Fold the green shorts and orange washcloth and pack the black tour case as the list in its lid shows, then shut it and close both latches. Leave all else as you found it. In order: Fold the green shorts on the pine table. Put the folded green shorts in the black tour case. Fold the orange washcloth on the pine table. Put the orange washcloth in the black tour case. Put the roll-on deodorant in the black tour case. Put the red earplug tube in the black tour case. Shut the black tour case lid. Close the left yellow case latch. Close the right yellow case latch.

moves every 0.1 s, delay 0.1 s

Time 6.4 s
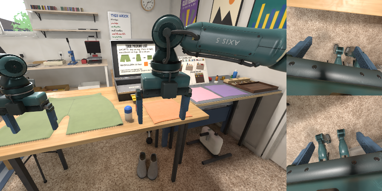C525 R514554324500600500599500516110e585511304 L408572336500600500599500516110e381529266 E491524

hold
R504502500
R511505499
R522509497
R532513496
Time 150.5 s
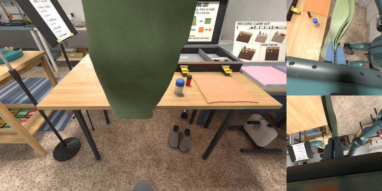C538 R527495344430571500501500400004e587512299 L471495343571571500500500400004e411512297 E500538

R501517500 L500517500
R501519500 L500519500
R500519500 L500519500
R500518500 L499518499
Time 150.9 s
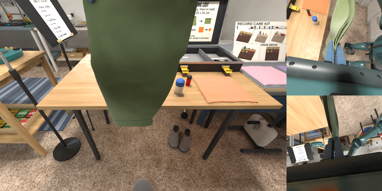C538 R527503343430571500501500400004e591517300 L471503343571571500500500400004e408517298 E500538

R500518500499500500500 L499518499
R501515500 L500514500
R500510500 L500510500e494504498
R500504500
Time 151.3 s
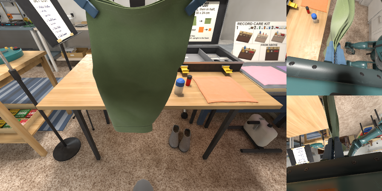C538 R527510343429571499501500400004e595523300 L471510343571571500500499400004e404523297 E500538

R500501500
hold
R501500500 L501500500
hold
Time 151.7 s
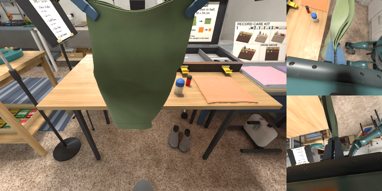C538 R527511344430571499501500400004e595524300 L471511343571571500500499400004e403523297 E500538

hold
hold
hold
hold
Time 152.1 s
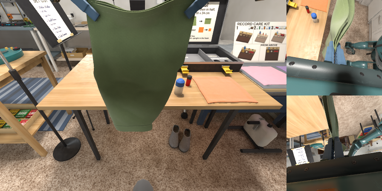C538 R528511344430571499501500400004e595524300 L471511343571571500500499400004e403523297 E500538

hold
hold
hold
hold
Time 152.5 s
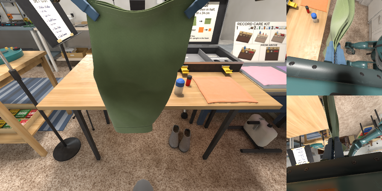C538 R528511344430571499501500400004e595524300 L471511343571571500500499400004e403523297 E500538

hold
hold
hold
hold
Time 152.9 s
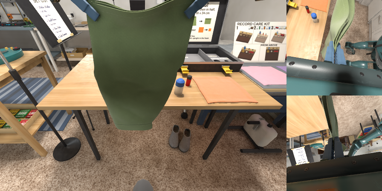C538 R527511344430571499501500400004e595524300 L471511343571571500500499400004e403523297 E500538

B501500500
B504503500
B510508500
B518516500
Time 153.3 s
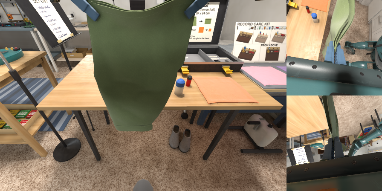C538 R527511344429571499501500400004e595524300 L471511343571571500500500400004e403523297 E500538

L498500501500500500500 B526523500
B532528500
B536532501
L500500500 B539534501
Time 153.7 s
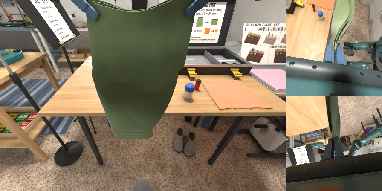C538 R527511344429571499501500400004e597524298 L471511343571571500500500400004e405523295 E500538

B539534500
B537532500
B533529500
B528524500
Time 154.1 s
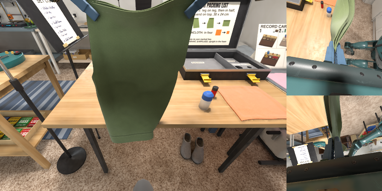C538 R527511344430571499501499400004e597524298 L471511343571571500500500400004e405523295 E500538

B522519500
B514512500
hold
hold
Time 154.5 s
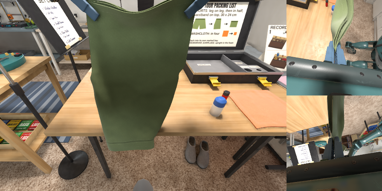C538 R528511344430571499501499400004e596524299 L471511343571571500500500400004e403523296 E500538

hold
B501501500
hold
hold
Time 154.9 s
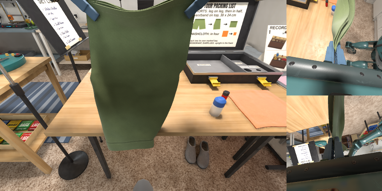C538 R527511344429571499501500400004e595524300 L471511343571571500500500400004e403523297 E500538

hold
hold
hold
R500500500
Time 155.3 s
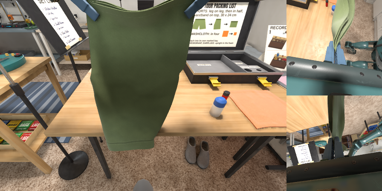C538 R527511344430571499501500400004e595524300 L471511343571571500500500400004e403523297 E500538

hold
hold
hold
hold
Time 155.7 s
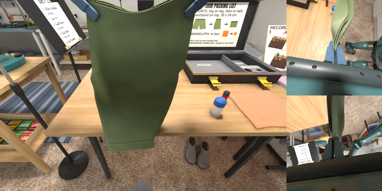C538 R527511344430571499501500400004e595524300 L471511343571571500500500400004e403523297 E500538

hold
hold
hold
hold
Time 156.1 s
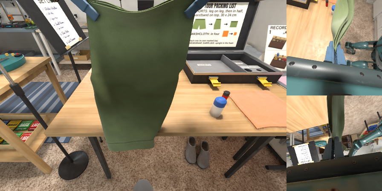C538 R527511344430571499501500400004e595524300 L471511343571571500500500400004e403523297 E500538

hold
hold
hold
hold
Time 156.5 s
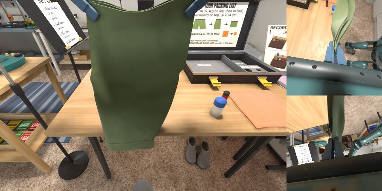C538 R527511344430571499501500400004e595524300 L471511343571571500500500400004e403523297 E500538

hold
hold
hold
hold
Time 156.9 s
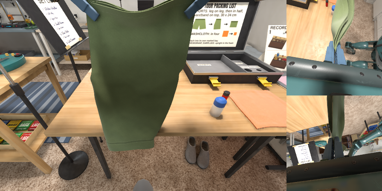C538 R527511344430571499501500400004e595524300 L471511343571571500500500400004e403523297 E500538

hold
R500500502499500500500 L500500502499500500500
R500501505 L500501506
R500501510498500500500 L500501510498500500500
R500501512497500500500 L500502512497500500500
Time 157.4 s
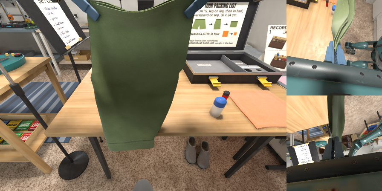C538 R527511345430571499501499400004e595524300 L471511345571571499500499400004e404523297 E500538

R500502513497500500500 L500502513496500500500
R500502514497500500500 L500502514497500500500
R500502514497500500500 L500502514497500500500
R500501513497500500500 L500502514497500500500
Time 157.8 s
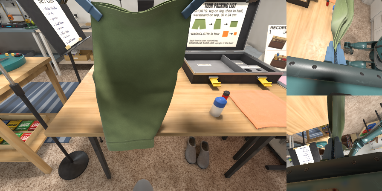C538 R527512351429571495501494400004e590522302 L471512351571571496500494400004e409522300 E500538

R500501513497501500500 L500502513497500500500
R500502513497501500500 L500501513497499500500
R500502514497500500500 L500501514497499501500
R500502513498500500500 L500502513497500501500
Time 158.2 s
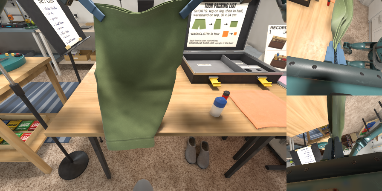C538 R527513357429570492500489401004e584520304 L471513356571570493500489401004e415520302 E500538

R500501510498500500500 L500502510
R500501507 L500501507498500500500
R500500503499500500500
R500500501
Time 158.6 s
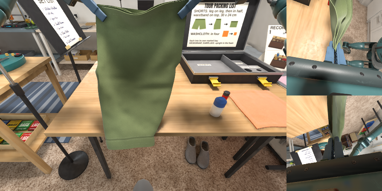C538 R527514361429570490501487401004e578517305 L471514360570570490500486401004e422516304 E500538

hold
hold
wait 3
R500500499
hold
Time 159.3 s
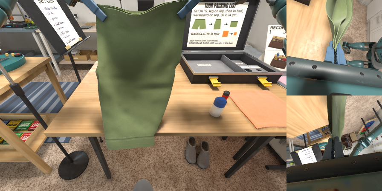C538 R527514361429570490501486401004e577516305 L471514360570570490500486401004e423516304 E500538

hold
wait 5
R500503502 L500503502
R500507506 L500507505
R500512510 L500512510
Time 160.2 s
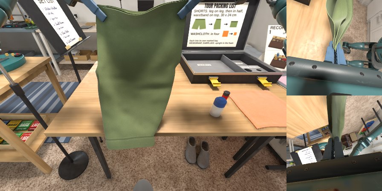C538 R527514361429570490501486401004e577517305 L471514361570570490500486401004e423516304 E500538

R500516512 L500516512
R500518513 L500518512
R500518512 L499519512501499499500
R500519510 L499519509
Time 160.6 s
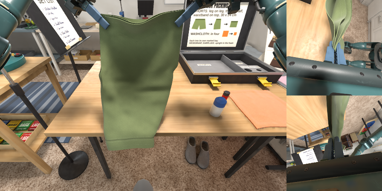C538 R527521366429570490501486401004e574518306 L471521365570570490500486401004e426518305 E500538

R500519508 L499519507
R500519505501501501500 L500519505501500500500
R500520504503501501500 L500520504502500500500
R501521503504500500500 L500521503504500500500e482515498
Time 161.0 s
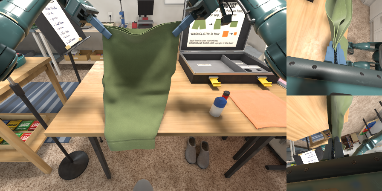C538 R527529369429570490500487401004e575523307 L471529369571570491501487401004e424524306 E500538

R500521503504500500500 L500521502505500500500
R500522503505500500500 L499522502505500500500
R501522503505500500500 L500522503505500500500
R501522502505500500500 L500521502505500500500
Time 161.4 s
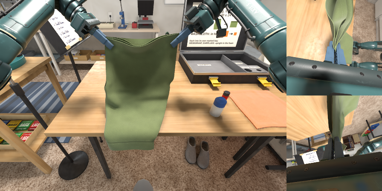C538 R527538370429570495500494400004e582531307 L471538370571571496501494400004e416531305 E500538

R500520501506500500500 L500520501506500499500
R500519500508500500500 L500519499509500499500
R501519498511500501500 L499519497511500500500
R501519494512500501500 L499518494511500500500
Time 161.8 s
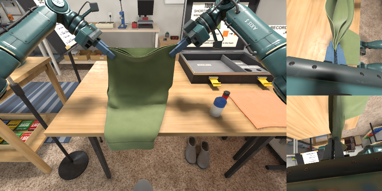C538 R527547371429571502500503400004e588539306 L471547370571570503501504400004e410539303 E500538

R501518491511500500500 L500518491511500500500
R500517489511500500500 L500517488512500500500
R500516487511500500500 L500516487512500500500
R500513488509500500500 L500512488509500500500e480509484
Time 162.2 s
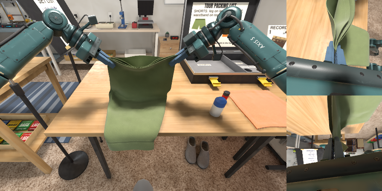C538 R527555367429569514500521402004e599548300 L471555367571569516501521402004e400547297 E500538

R500509491506500500500 L500508491506500499500
hold
R500501499501500501500 L499502499
L500500500
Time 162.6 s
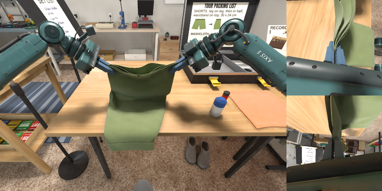C538 R527559364429567521500530405004e605552296 L471559363571567523501531405004e393550292 E500538

R501500500501500500500
hold
R500500500
L500500500501500500500
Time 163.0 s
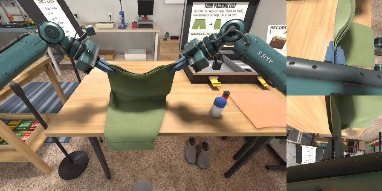C538 R527559364429567522500531405004e605552295 L471559363571567522501531405004e393550292 E500538

hold
hold
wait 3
R500495502 L500495502
R500489504 L500489504
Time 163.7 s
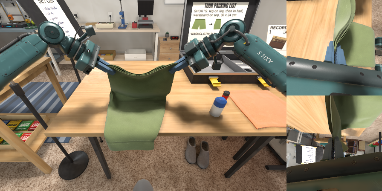C538 R527559364429567522500531405004e605552295 L471559363571567523501531405004e393550292 E500538

R500482508 L500482508
R500478510 L500477512500500501500
R500476513 L500476514
R500477514 L500477514
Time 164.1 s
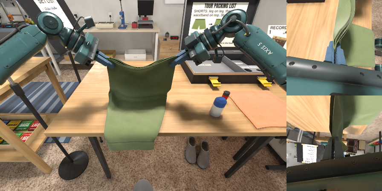C538 R527553367429567522500531405004e602548298 L471553366571567522501531405004e397546295 E500538

R499478515 L500478515501500500500
R499478515501500499500 L500478516
R500479516 L500480516
R500480517 L500480517
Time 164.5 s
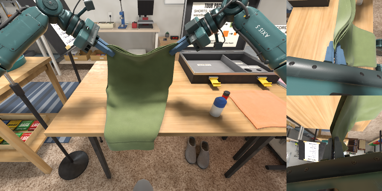C538 R527543373429567521501531405004e595541303 L471543373571567522500531405004e404540300 E500538

R500480519502500500500 L500480520502500501500
R500479520504500500500 L500479521504500501500
R500481521505501500500 L500481522505499500500
R500485521505501500500 L500484522505499499500
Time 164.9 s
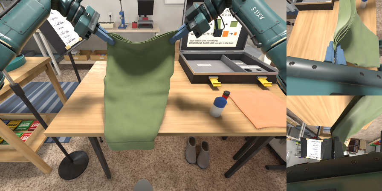C538 R527535381429567523501533406004e586533306 L471535381570567523499533406004e413533304 E500538

R500495519505500500500 L500495519505500500500
R500506517505500500500 L500506517505500500500
R500517515504501500500 L500517515504499500500
R500525514503501500500 L500525514503499500500
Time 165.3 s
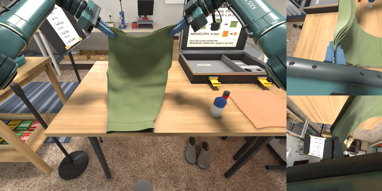C538 R527532389429565527501539408004e578528308 L471532389570565528500540408004e422528307 E500538

R500529511503500500500 L500529511503500500500e496514501
R500530508503500500500 L500530507504500500500
R500529502503500500500 L499529501
R500527497 L499527496
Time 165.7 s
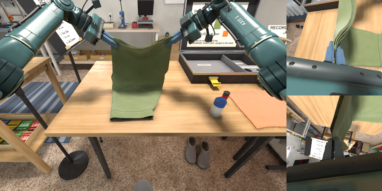C538 R527544394430564530501543410004e579535309 L471544394570564531500544410004e420535307 E500538

R501526492 L500525492
R501524489 L500524489
R500519486501500501500 L500519486501500500500
R500514484502500501500 L500513484502500500500
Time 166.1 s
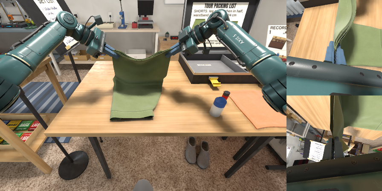C538 R527556390430564531501545411004e588547305 L471556390570564532500545411004e411546304 E500538

R501511481502500500500 L500510480503500500500
R501509478502500500500 L500509477503501499500
R500507474503500500500 L499507473503501499500e474507484
R500506472503500500500 L499505472502500500500e475506482
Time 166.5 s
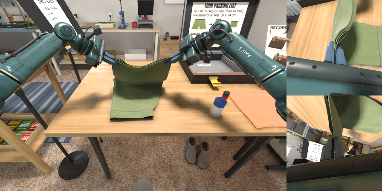C538 R527561383430563533500547412004e596551301 L471560383570562534500548412004e403551299 E500538

R500503476502499500500 L500503476502500500500e481503486
R500501483501499500500 L500502483e488504490
R500500491 L500500491e494502495
hold
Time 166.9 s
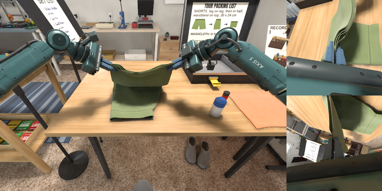C538 R527562373430562535501550414004e604555296 L471562373570561536500550414004e395552293 E500538

hold
hold
hold
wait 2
R500502497501500500500 L499502497501500500500
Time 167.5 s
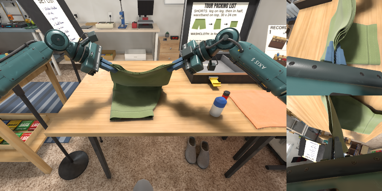C538 R527562372429562535501550413004e604555295 L471562372570561536500550413004e394552293 E500538

R500505494 L499505494502500500500
R501509491502500500500 L500509490502500500500
R501512488503500500500 L501511488502500500500
R500513487503500501500 L500513487503500500500
